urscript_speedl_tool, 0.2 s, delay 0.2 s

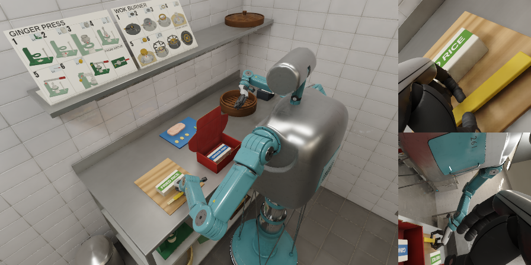R 188 755 1182, -56 73 -38, 11 -39 -91, 34, tips 15 22 124, 21 71 126, 4 71 125. L -147 1012 743, 0 100 -1, 70 0 -72, 8, tips 18 -30 106, 18 -63 108, 6 -44 64. Base. Camera 1027, -4 62 78, 100 6 0

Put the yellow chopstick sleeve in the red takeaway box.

speedl(in_tool([0.000, 0.000, 0.000, 0.00, 0.00, 0.00]), a=5) # right
rq_move(165) # right
set_thumb([0.000, 0.000, 0.000]) # right
set_index([0.000, 0.000, 0.000]) # right
set_middle([0.000, 0.000, 0.000]) # right
speedl(in_tool([0.166, -0.007, -0.146, 0.01, 0.00, -0.08]), a=5) # left
rq_move(255) # left
set_thumb([0.000, 0.000, 0.000]) # left
set_index([0.000, 0.000, 0.000]) # left
set_middle([0.000, 0.000, 0.000]) # left
set_base([0.000, 0.000, 0.00])
